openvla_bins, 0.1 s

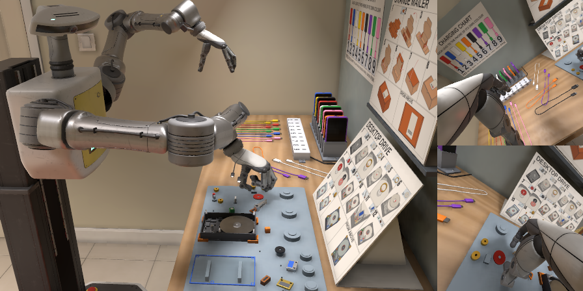R 122 139 1285, 8 93 37, 95 4 -30, 20, tips 15 25 123, 17 76 124, 7 47 80, -11 44 71. L -10 -291 1566, 3 93 38, -100 -1 9, 104, tips 9 10 133, 25 -112 135, 6 -113 135, -11 -113 131. Base. Camera 662, -2 -92 -38

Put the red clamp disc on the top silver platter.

128 129 130 128 128 128 50 128 128 128 128 128 128 128 128 128 128 128 128 128 128 128 128 128 128 255 128 128 128 128 128 128 128 128 128 128 128 128 128 128 128
